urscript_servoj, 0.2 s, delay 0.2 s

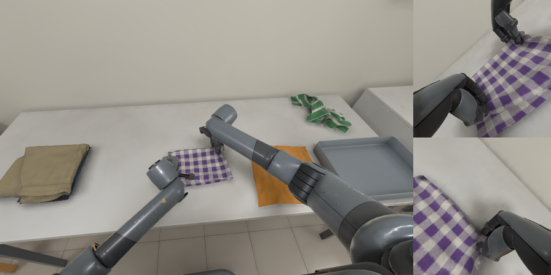R joints 42 23 -47 68 38 -74 35, 623 -115 828, -40 -4 -92, 91 9 -40, 0, tips 18 41 122, 24 57 125, 6 58 124, -13 51 121. L joints 10 21 -46 99 -8 -66 53, 524 76 819, 1 2 -100, -100 3 -1, 7, tips 18 -39 121, 25 -60 123, 6 -64 124, -14 -59 121. Torso joints 736. Base. Head -7 49. Camera 128 -9 1488, 66 -8 -75, -12 -99 0
servoj([0.7362, 0.3934, -0.8175, 1.1790, 0.6645, -1.2829, 0.6147]) # right
rq_move(255) # right
set_thumb([0.018, 0.041, 0.122]) # right
set_index([0.024, 0.057, 0.125]) # right
set_middle([0.006, 0.058, 0.124]) # right
set_ring([-0.013, 0.051, 0.121]) # right
servoj([0.1749, 0.3699, -0.8011, 1.7265, -0.1480, -1.1594, 0.9292]) # left
rq_move(238) # left
set_thumb([0.018, -0.039, 0.121]) # left
set_index([0.025, -0.060, 0.123]) # left
set_middle([0.006, -0.064, 0.124]) # left
set_ring([-0.014, -0.059, 0.121]) # left
set_torso([0.736])
set_base([0.000, 0.000, 0.0000])
set_head([-0.1191, 0.8492])

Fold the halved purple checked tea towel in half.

set_thumb([0.021, 0.064, 0.112]) # right
set_index([0.022, 0.040, 0.117]) # right
set_middle([0.006, 0.050, 0.121]) # right
servoj([0.1805, 0.3945, -0.8059, 1.7769, -0.1398, -1.1824, 0.9316]) # left
rq_move(191) # left
set_thumb([0.017, -0.026, 0.123]) # left
set_index([0.026, -0.068, 0.124]) # left
set_middle([0.006, -0.068, 0.124]) # left
set_ring([-0.015, -0.068, 0.121]) # left
set_base([0.000, 0.000, 0.0002])
